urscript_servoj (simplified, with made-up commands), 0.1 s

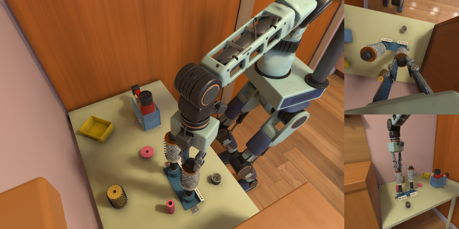R joints -50 44 -33 66 23 77 165, 541 322 1037, 0 0 -100, -56 83 0, 28. Torso joints 353. Camera 687 610 1606, -20 -62 -76, -94 33 -2
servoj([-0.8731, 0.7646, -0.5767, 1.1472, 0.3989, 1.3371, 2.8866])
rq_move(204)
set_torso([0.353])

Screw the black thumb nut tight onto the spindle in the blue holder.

servoj([-0.8724, 0.7630, -0.5753, 1.1495, 0.3975, 1.3358, 2.8820])
rq_move(185)
